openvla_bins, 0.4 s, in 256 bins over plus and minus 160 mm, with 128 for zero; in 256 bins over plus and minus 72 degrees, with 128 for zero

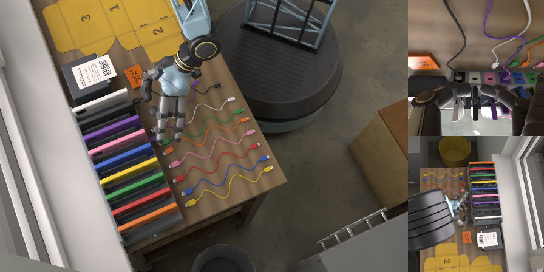R -158 -89 1354, -56 56 61, 44 83 -35, 17, tips 0 -21 158, 30 124 157, 0 19 160, -30 122 160. Camera 2052, 0 -34 -94

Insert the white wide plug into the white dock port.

148 155 122 123 130 128 28 128 128 128 128 128 128 128 128 128 128 128 128
